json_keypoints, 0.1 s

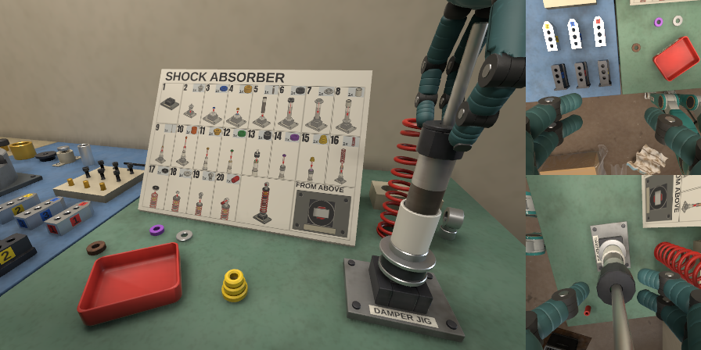R 458 -41 230, 3 1 -100, 100 7 4, 46, tips 0 -32 146, 12 31 147, -12 31 147. L 316 464 308, 0 0 -100, 0 -100 0, 60, tips 0 39 145, 12 -38 146, -12 -38 146. Base. Head 22 25. Camera 193 34 276, 84 34 -42, 37 -93 0
{"right": {"points": [453.8, -42.3, 350.2, 425.1, -43.7, 229.1, 490.8, -38.9, 231.5], "thumb": [0.0, -32.0, 145.5], "index": [11.5, 31.1, 146.5], "middle": [-11.5, 30.8, 146.9]}, "left": {"points": [316.2, 463.8, 427.8, 316.2, 424.2, 307.8, 316.3, 503.7, 307.9], "thumb": [0.0, 39.0, 145.3], "index": [11.5, -37.7, 146.1], "middle": [-11.5, -37.7, 146.1]}, "base": [0.0, 0.0, 0.000], "head": [0.380, 0.431]}

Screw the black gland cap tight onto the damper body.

{"right": {"points": [454.3, -41.9, 350.2, 429.5, -58.5, 229.4, 486.3, -24.1, 231.2], "thumb": [0.0, -32.1, 145.5], "index": [11.5, 31.6, 146.4], "middle": [-11.5, 31.7, 146.8]}, "left": {"points": [316.4, 463.8, 427.6, 316.3, 424.0, 307.6, 316.4, 504.0, 307.6], "thumb": [0.0, 39.3, 145.4], "index": [11.5, -38.0, 146.1], "middle": [-11.5, -38.0, 146.1]}, "base": [0.0, -0.1, 0.000]}
